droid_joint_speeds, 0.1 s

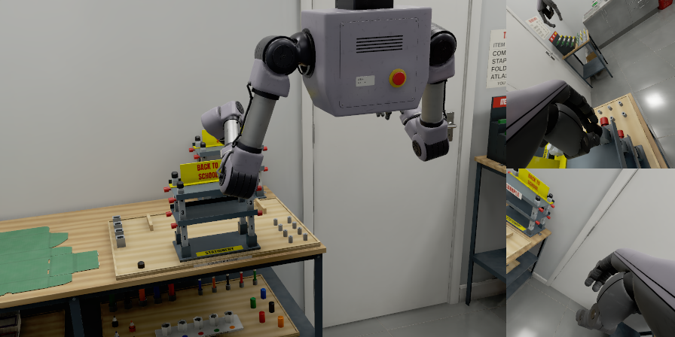R joints 13 13 127 12 -102 8, 480 -311 1251, 0 0 -100, 100 0 0, 38, tips 15 20 124, 23 73 125, 5 73 126, -11 40 66, -27 38 59. L joints -4 19 125 55 -96 -51, 374 227 1125, 1 -1 -100, -29 96 -2, 13, tips 12 -32 124, 22 -60 125, 5 -61 126, -12 -43 56, -28 -40 50. Torso joints 726. Base. Camera -1415 671 1738, 92 -24 -31, -26 -96 -4

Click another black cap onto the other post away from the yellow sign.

[0.00, 0.00, 0.00, 0.00, 0.00, 0.00, 0.60, 0.000, 0.000, 0.000, 0.000, 0.000, 0.000, 0.000, 0.000, 0.000, 0.000, 0.000, 0.000, 0.000, 0.000, 0.000, 0.00, 0.00, -0.02, 0.00, 0.01, -0.02, 0.98, -0.015, 0.081, 0.020, 0.005, -0.040, 0.010, 0.000, -0.045, 0.016, 0.000, 0.000, 0.000, 0.000, 0.000, 0.000, 0.000, 0.000, 0.000, 0.00]
